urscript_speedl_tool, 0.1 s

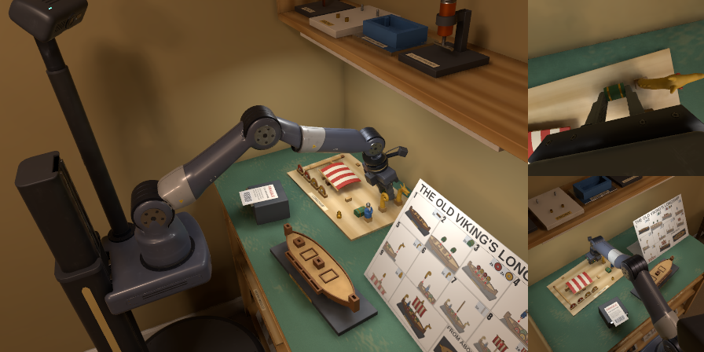R 296 862 1116, 28 95 13, 43 -1 -90, 33. Base. Camera 891, -7 56 83, 99 12 0

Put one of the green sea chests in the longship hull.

speedl(in_tool([0.024, -0.001, -0.086, 0.00, 0.00, 0.00]), a=5)
rq_move(192)
set_base([0.000, 0.000, 0.00])
